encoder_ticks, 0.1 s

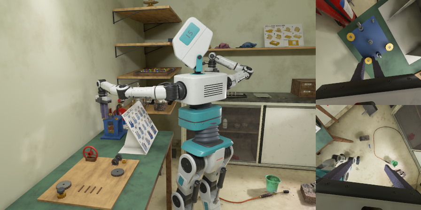R joints 168 83 -135 118 -66 115 -143, 300 -400 339, 0 0 -100, 0 -100 0, 128. L joints 85 37 -72 37 -104 96 -73, 606 438 166, 0 0 -100, -95 -30 0, 26. Torso joints 389. Base. Camera -958 1050 659, 79 -56 -24, -58 -81 -2
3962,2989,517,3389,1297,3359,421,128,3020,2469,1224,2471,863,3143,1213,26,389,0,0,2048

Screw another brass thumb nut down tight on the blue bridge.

3962,2988,517,3389,1297,3358,421,128,3020,2469,1223,2471,863,3142,1196,0,389,0,0,2048
